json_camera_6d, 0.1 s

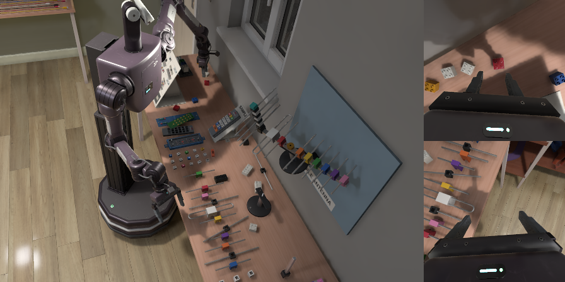R -175 305 1533, 26 86 43, -70 48 -53, 110. L -45 -442 2285, 4 69 72, -20 71 -67, 50. Base. Camera 1448, 9 -68 -73
{"right": {"position": [-0.175, 0.305, 1.533], "rotation": [0.659, 0.162, -0.734, -0.704, 0.476, -0.527], "gripper": 0.110}, "left": {"position": [-0.045, -0.442, 2.285], "rotation": [0.979, 0.122, -0.166, -0.203, 0.712, -0.672], "gripper": 0.050}, "base": [0.000, 0.000, 0.000]}

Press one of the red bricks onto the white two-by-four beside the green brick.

{"right": {"position": [-0.175, 0.305, 1.533], "rotation": [0.659, 0.161, -0.735, -0.704, 0.476, -0.527], "gripper": 0.110}, "left": {"position": [-0.033, -0.426, 2.290], "rotation": [0.994, 0.036, -0.105, -0.099, 0.723, -0.684], "gripper": 0.050}, "base": [0.000, 0.000, 0.000]}
